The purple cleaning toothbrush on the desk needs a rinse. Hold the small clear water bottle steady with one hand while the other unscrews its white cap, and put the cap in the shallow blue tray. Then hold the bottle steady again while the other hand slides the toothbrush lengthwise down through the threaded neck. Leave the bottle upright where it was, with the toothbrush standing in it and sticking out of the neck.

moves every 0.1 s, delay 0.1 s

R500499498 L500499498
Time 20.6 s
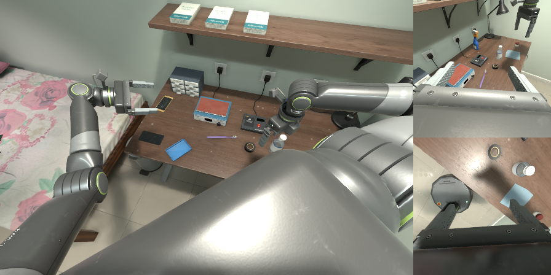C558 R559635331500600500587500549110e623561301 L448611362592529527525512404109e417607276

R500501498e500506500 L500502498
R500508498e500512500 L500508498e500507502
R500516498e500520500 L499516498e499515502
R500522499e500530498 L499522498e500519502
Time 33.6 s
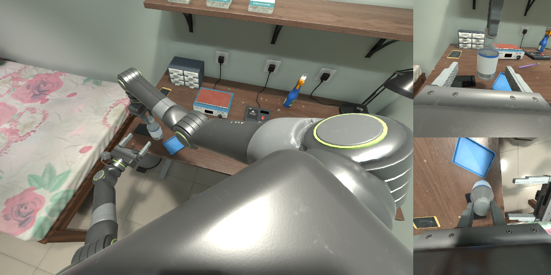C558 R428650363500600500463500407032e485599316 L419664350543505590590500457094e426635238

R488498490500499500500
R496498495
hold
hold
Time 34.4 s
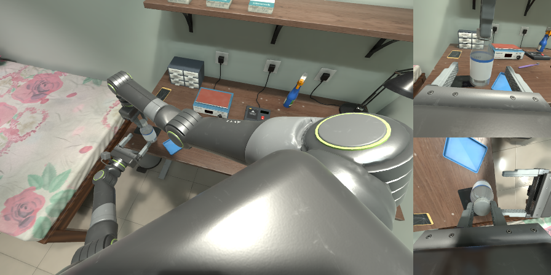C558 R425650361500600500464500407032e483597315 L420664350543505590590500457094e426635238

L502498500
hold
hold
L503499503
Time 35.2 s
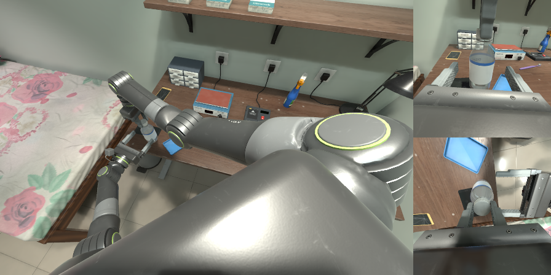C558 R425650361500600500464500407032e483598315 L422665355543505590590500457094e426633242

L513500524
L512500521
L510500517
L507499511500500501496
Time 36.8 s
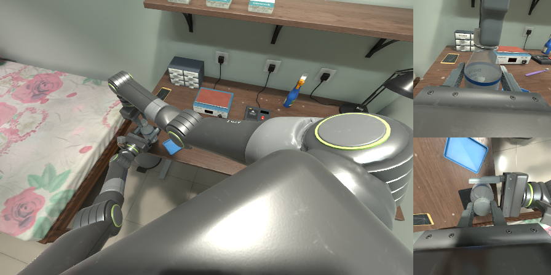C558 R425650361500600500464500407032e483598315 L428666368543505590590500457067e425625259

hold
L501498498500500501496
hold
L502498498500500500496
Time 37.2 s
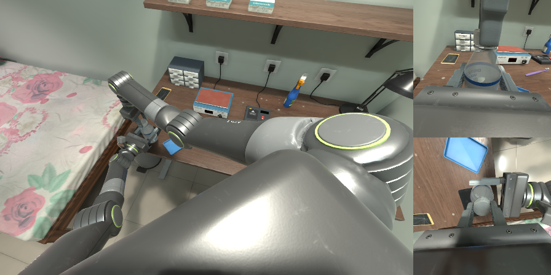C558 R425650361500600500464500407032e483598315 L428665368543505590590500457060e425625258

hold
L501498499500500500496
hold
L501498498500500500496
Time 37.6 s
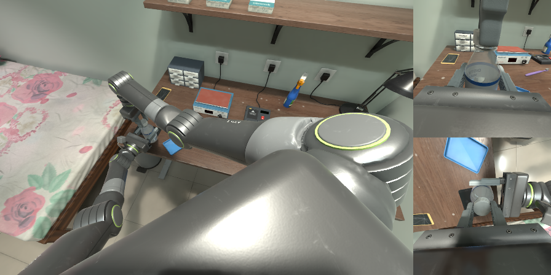C558 R425650361500600500463500407032e483598315 L428666368543505590590500457056e425625259

hold
hold
L501498498500500500506
hold
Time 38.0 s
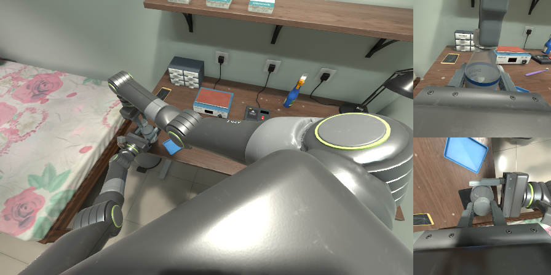C558 R425650361500600500464500407032e483598315 L428666368543505590590500457056e425625258

hold
hold
R502498498500500500490
R502498498500499500500
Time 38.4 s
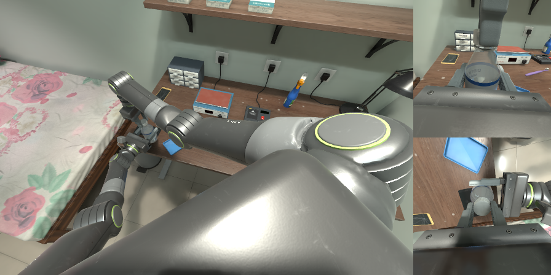C558 R425650361500600500464500407032e483598315 L428666368543505590590500457056e425625258

R502498498500494500500
R502498499500486500500
R503498498499472500500
R503498498499459500500
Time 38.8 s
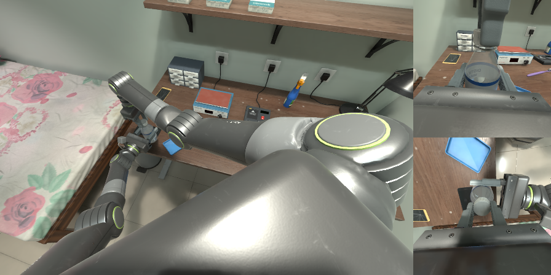C558 R425650361500600500482500402032e483598315 L428666368540505591591501459056e426626258

R502498498500450500500
R502497498500446500500
R502497498500446500500
R502498499499447500500
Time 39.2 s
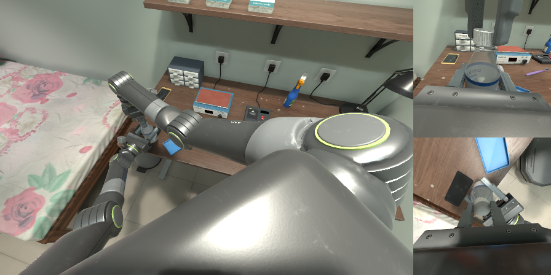C558 R425650361500600500556500417032e483598315 L428666368543505590590501457056e426625258

R502498498499448500500
R502498498500448500500 L501497498
R502498498500447500500
R502498498499447500500
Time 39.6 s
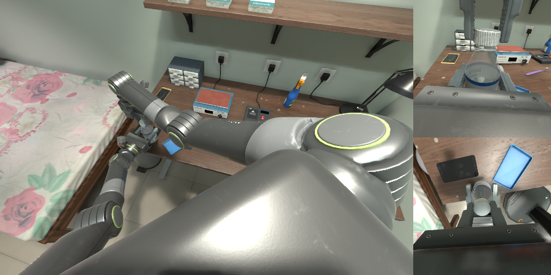C558 R425650361500600500596500473032e483598315 L428666368543505590590500457056e426625258

R502498499499447500500
R502498499500448500500
R502498498500448500500
R502498498499447500500
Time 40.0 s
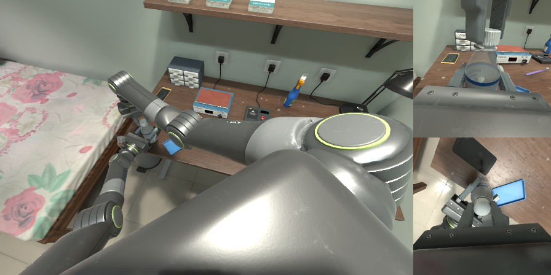C558 R425650361500600501581500558032e483598315 L428666368543505590590500457056e426625258

R502498498499447500500
R502498498499448500500
R502498498500448500500
R502498498500447500500
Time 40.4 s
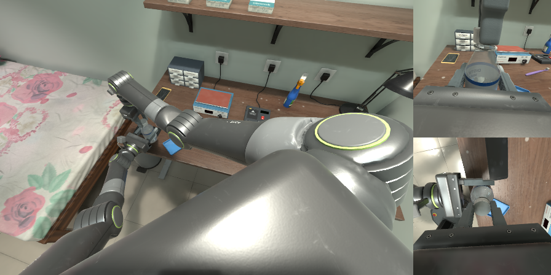C558 R425650361500600501515499599032e483598315 L428666368543505590590500457056e426625258

R502498498499447500500
R502498498499447500500
R502498498500448500500
R502498498500448499500
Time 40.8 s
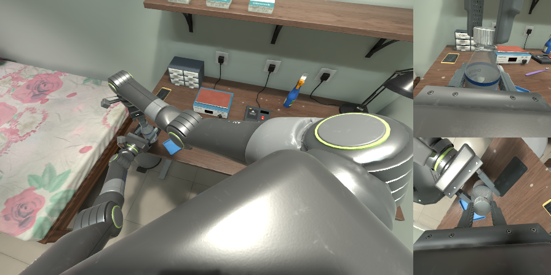C558 R425650361499600500448499585032e483598315 L428666368543505590590500457056e426625258

R502499498500447499500
R502499499499447500500
R503499499499448500500
R503498499500448500500
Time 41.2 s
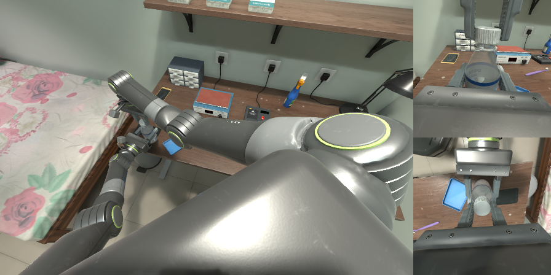C558 R425650361500600499401500512032e483598315 L428666368543505590590500457056e425625258

R502498499500451500500
R502499498500457500500
R502499498500468500500
R502499498500480500500
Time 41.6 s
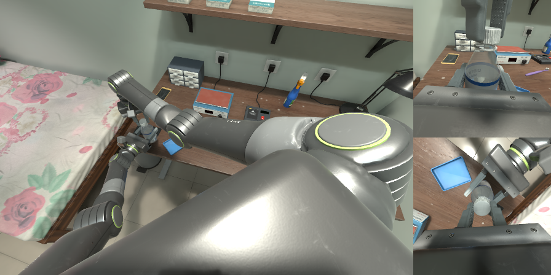C558 R425649361500600499413500451032e483597315 L428666368543505590590500457056e426625258

R502496499500491500500
R502494499
R502494499
R501495499
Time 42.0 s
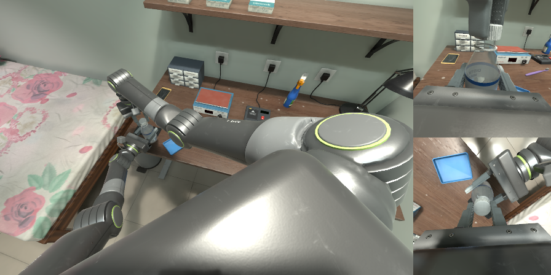C558 R425648361500600499417500444032e483597315 L428666368543505590590500457056e425625258

R501496499
hold
hold
R502499498
hold
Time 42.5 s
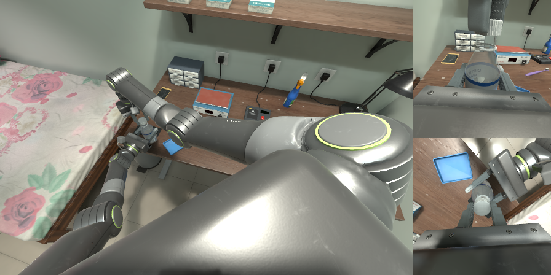C558 R425647361500600499417500444032e483597315 L428666368543505590590500457056e425625258

R502498498
R502495499
R502494499501505500500
R501493499501512500500
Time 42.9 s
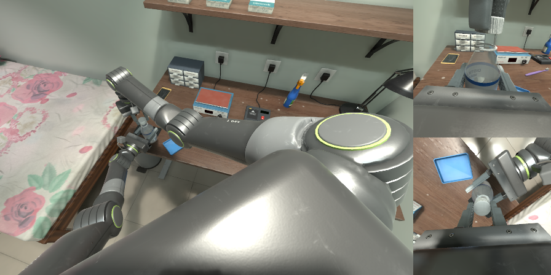C558 R425646361500600500416500445032e483597315 L428666368543505590590500457056e425625258

R501494498500516500500
R501494498500518500500
R502495499500519500500
R502497499500519500500
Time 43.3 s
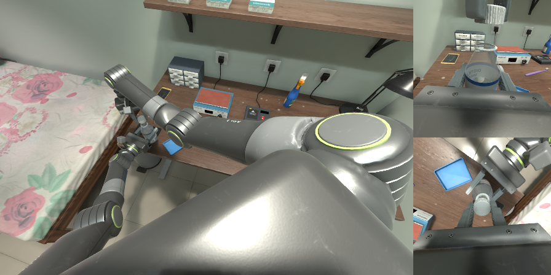C558 R425644361500600500404500471032e482597315 L428666368543505590590500457056e425625258

R502498499500519500500
R502499499500520500500
R501499499500526501500
R501499498500538500500
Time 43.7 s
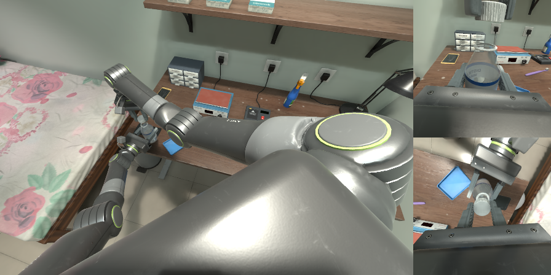C558 R425644361500600500400500505032e483597315 L428666368543505590590500457056e425625258

R502499498500539500500
R502498499501530500500
R502499499500522500500
R502499499500519500500
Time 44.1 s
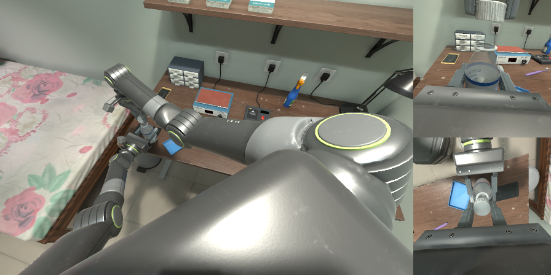C558 R425644361500600500414500551032e483597315 L428666368543505590590500457056e425625258

R504498499500519500500
R506498499500519500500
R508499500500519500500
R511499501500519500500
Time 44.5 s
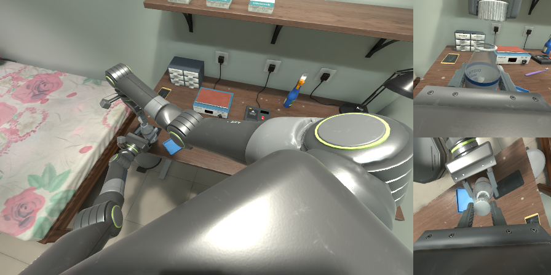C558 R426643361500600500430500571032e483598315 L428666368543505590590500457056e425625258

R515501502500519500500
R521505503500519500500
R527513503500518500500
R531524502500518500500
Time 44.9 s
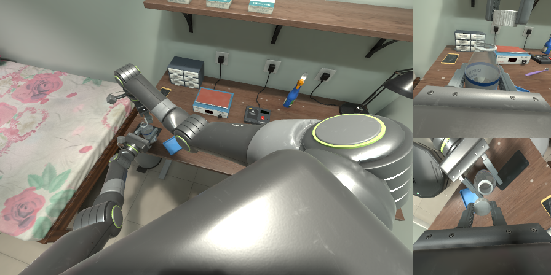C558 R434645363500600500453500588032e487603315 L428666368543505590590500457056e426625258

R532534500500518500500
R531542499500518500500
R527547498500517499500
R523550497500517499500
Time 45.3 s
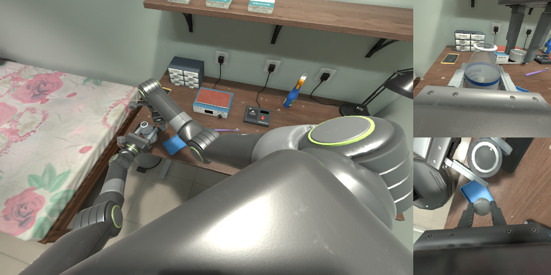C558 R447662363500600500479500598032e496614311 L428665368543505590590500457056e425625258

R520548496501516500500
R516543495501514501500
R511532495500510500500
R507520496500506500500
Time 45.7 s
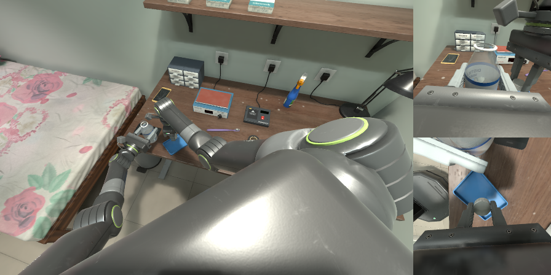C558 R455684362500600500503500600032e503621307 L428665368543505590590500457056e425625258

R503510498501503500500
R501504498500502500500
hold
R501498499
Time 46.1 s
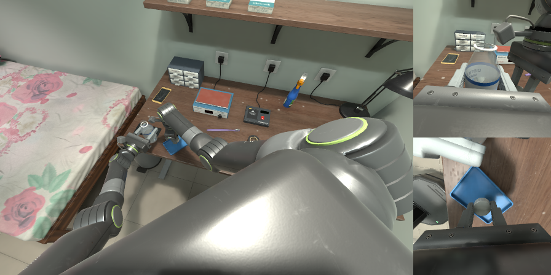C558 R455687361500600500507500600032e504622306 L428666368543505590590500457056e425625258

hold
R501502499500500500506
R501507499
R501512499
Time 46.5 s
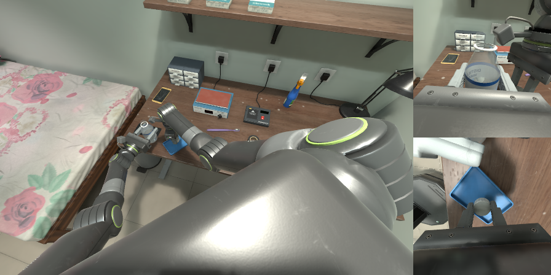C558 R455688361500600500507500600032e504621307 L428665368543505590590500457056e425625258

R501518499
R501518499
R501512499
R500505499501500501514
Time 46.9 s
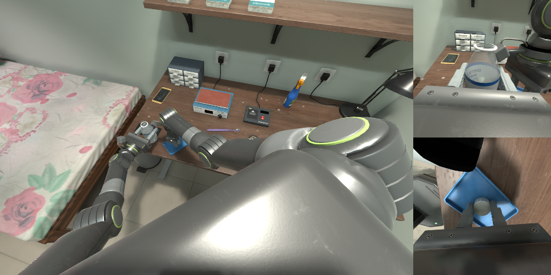C558 R456695361500600500507500600032e503620309 L428666368543505590590500457056e425625258

hold
hold
hold
hold
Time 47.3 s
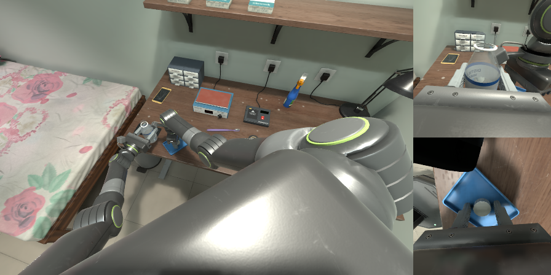C558 R455696361500600500507500600046e503620309 L428665368543505590590500457056e425625258

R501499499
hold
hold
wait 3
R500498498
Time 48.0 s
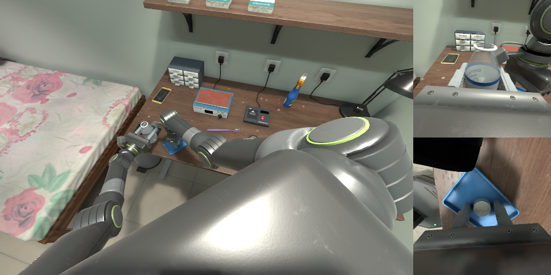C558 R455696361500600500507500600046e503620309 L428665368543505590590500457056e425625258

hold
hold
R501499499
hold
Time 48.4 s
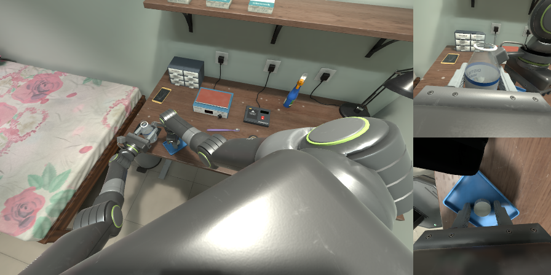C558 R455696361500600500507500600046e503620309 L428665368543505590590500457056e425625258

R501498499
R501495499
R502491499500500500496
R504485500500499499500
R508479502
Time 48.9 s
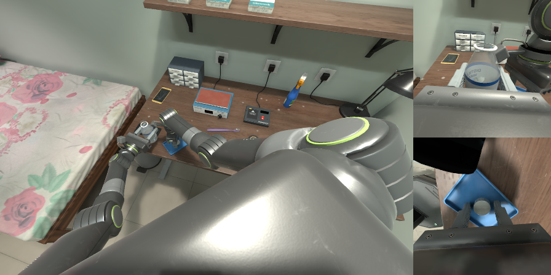C558 R456694361500600500507500600046e504621308 L428666368543505590590500457056e425625258

R518476507501499499500
R529476513501499498500
R540480518500499497500
R547486522500499497500
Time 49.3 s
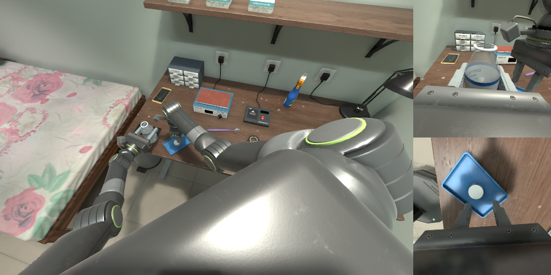C558 R465684366502600501505499600042e511624309 L428665368543505590590500457056e425625259

R550492524501499497500
R551495524501499497500
R549498523501498497497
R546501521501498497500
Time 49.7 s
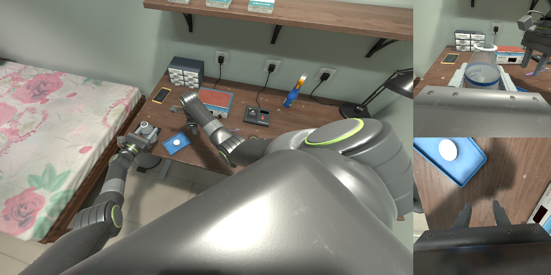C558 R487681377507600502503497600042e525625314 L428665368543505590590500457056e425625258

R534505515
R521505509501499498500
R510504503
R504502500
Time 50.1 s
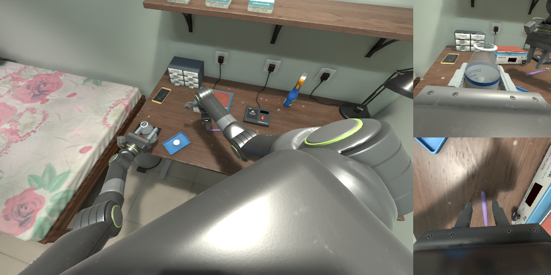C558 R499683383509600503501497600039e531624317 L428665368543505590590500457056e425625258

R501500499501500499500
R500499499
hold
hold
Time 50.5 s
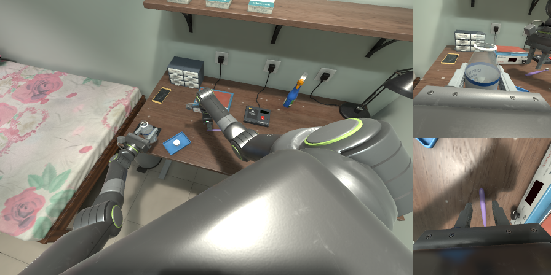C558 R500684383511599504501496600039e531625317 L428666368543505590590500457056e425625258

hold
hold
R499499499
hold
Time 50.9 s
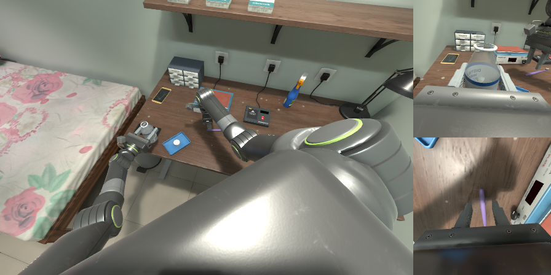C558 R500684383511599504501496600039e531625317 L428665368543505590590500457056e425625258

R499499498
hold
hold
R501503499500500500496
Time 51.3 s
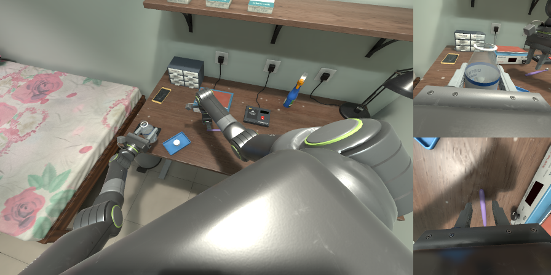C558 R500684383511599504501496600039e531625317 L428665368543505590590500457056e425625258

R501508499
R501515499
R501520499
R502522499
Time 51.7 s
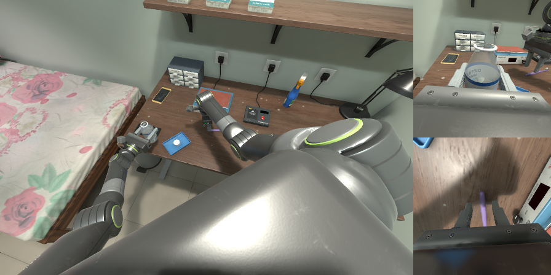C558 R500691383511599504501496600039e530624317 L428665368543505590590500457056e425625258

R502519499
R502513499
R501507499500499500496
hold
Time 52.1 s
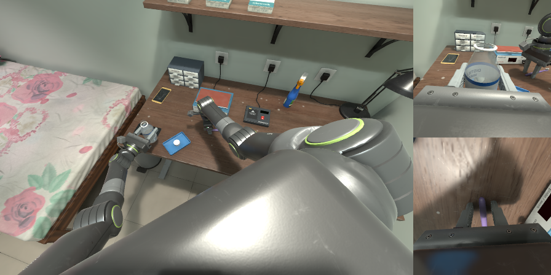C558 R501697383511599503500496600031e528623319 L428665368543505590590500457056e425625258

R500499499500500500496
hold
R500499499501500500496
R500499499
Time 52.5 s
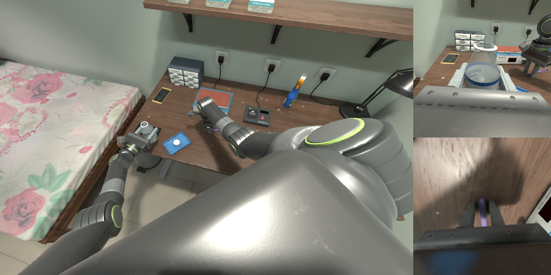C558 R501697384511599504500496600023e528623319 L428666368543505590590500457056e425625258

R500499498500500500496
hold
R500499499500500500496
hold
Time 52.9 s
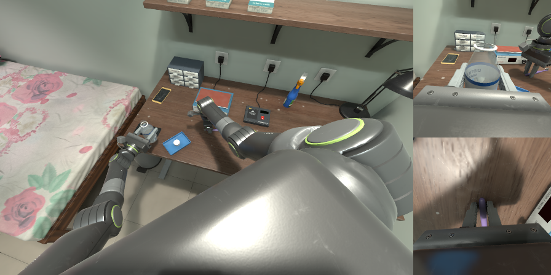C558 R501698384511599503500496600015e528623319 L428665368543505590590500457056e425625258

R500499499500500500496
hold
R500499499501500500497
hold
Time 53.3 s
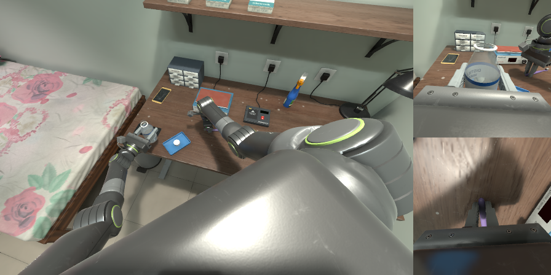C558 R501698384511599503500497600013e528623319 L428665368543505590590500457056e425625258

R501499498500500500497
R501499498500500500497
R500499498500500500497
R500499499500500500497
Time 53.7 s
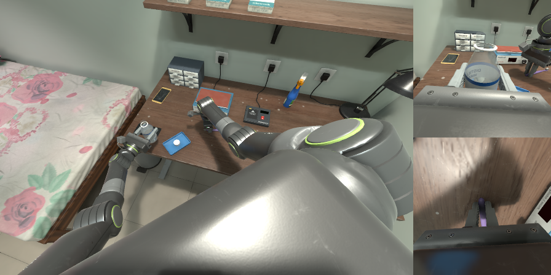C558 R501697384511599504500496600012e528623319 L428666368543505590590500457056e425625258

R500499499500500500497
hold
hold
R500496498
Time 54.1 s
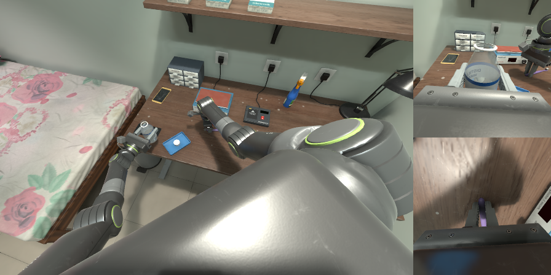C558 R501698384511599504500496600012e528623319 L428666368543505590590500457056e425625258

R500492498
R500486499501501503500
R498481499502501505500
R495474498502501508500
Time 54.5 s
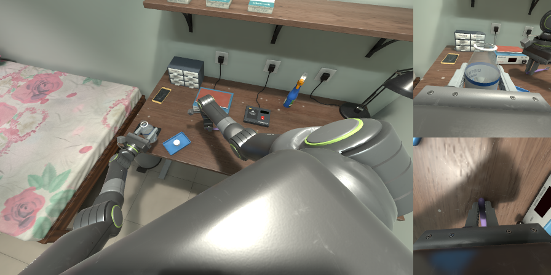C558 R501692383507600505501495600012e531625317 L428665368543505590590500457056e425625258

R491468497503502512500
R485464495504502515500
R478462494504502517500
R473459492503502517500
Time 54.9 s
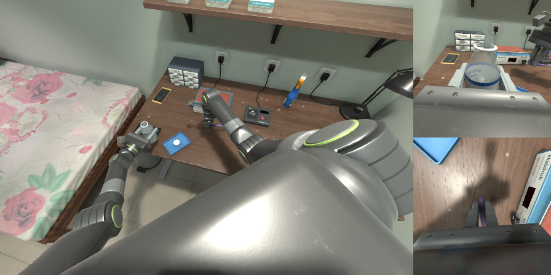C558 R494677382486598511506490599012e539628313 L428665368543505590590500457056e425625258

R468457491503502517500
R465456489503502517500
R464456488503502517500
R463457488503502517500
